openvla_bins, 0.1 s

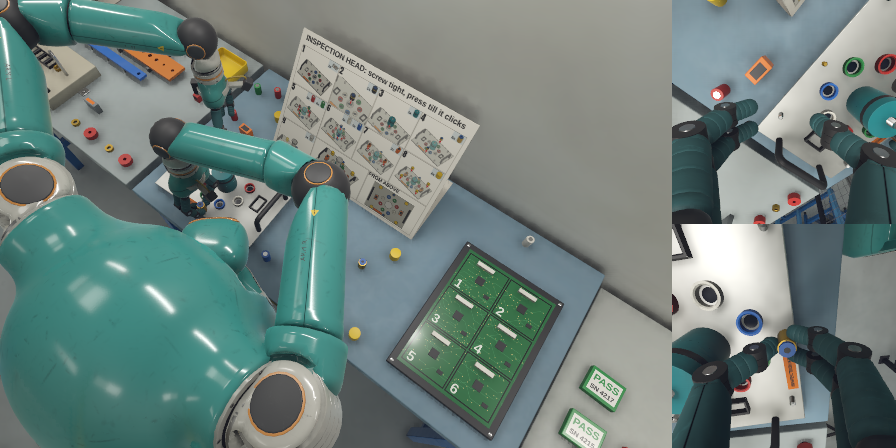R -304 -44 962, -5 46 89, -63 67 -38, 5, tips 0 -12 144, 12 11 146, -12 10 146. L -258 -237 989, -2 43 90, 5 90 -43, 49, tips 0 33 145, 12 -32 147, -12 -32 147. Base. Camera 897, 2 -43 -90

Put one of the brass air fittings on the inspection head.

128 128 128 127 148 166 0 128 128 128 128 128 128 128 128 128 128 128 128 128 128 128 98 128 128 128 128 128 128 128 128 128 128 128 128
